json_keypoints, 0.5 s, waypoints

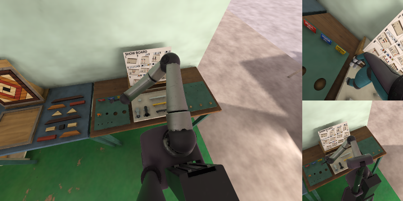R 492 247 962, -1 -3 -100, 100 4 -1, 39, tips 15 20 124, 24 74 125, 6 73 126, -10 40 66, -22 39 59. Base. Head -12 60. Camera 8 141 1752, 49 -10 -87, -20 -98 0
{"arm": {"points": [492.8, 250.2, 1082.2, 462.8, 246.0, 962.4, 521.5, 248.2, 962.0], "thumb": [15.0, 19.8, 124.2], "index": [23.9, 73.7, 125.3], "middle": [6.1, 73.2, 125.5], "ring": [-9.8, 40.2, 66.1], "little": [-21.8, 39.1, 59.1]}, "base": [0.0, 0.0, 0.000], "head": [-0.201, 1.049]}

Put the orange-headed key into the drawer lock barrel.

{"arm": {"points": [454.9, 461.1, 1081.3, 425.2, 460.2, 961.4, 483.8, 460.8, 961.2], "thumb": [15.6, 19.9, 124.3], "index": [23.9, 74.4, 125.3], "middle": [6.1, 73.8, 125.5], "ring": [-9.8, 40.3, 66.2], "little": [-21.6, 39.1, 59.1]}}
